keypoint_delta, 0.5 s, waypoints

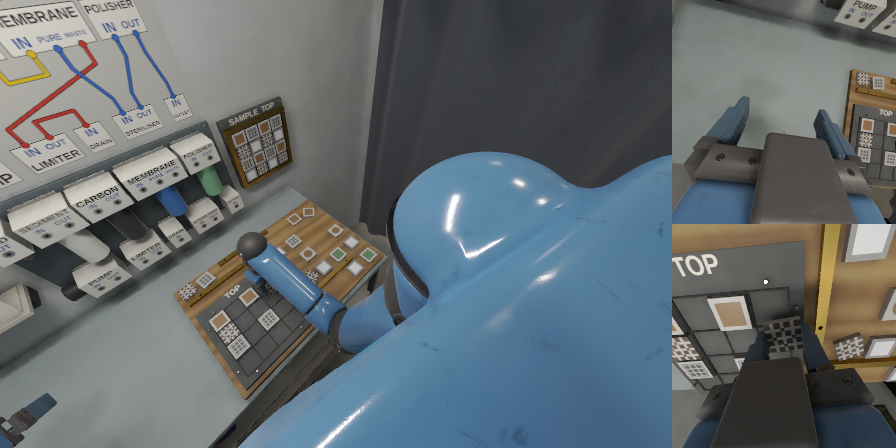R -214 752 358, 1 100 0, 61 0 80, 47. L -562 554 -5, -44 80 41, 68 0 74, 94. Base. Camera 820, 0 77 63, 100 0 0

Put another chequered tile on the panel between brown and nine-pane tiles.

R471508437500499511497500488 L500500500 B500500500
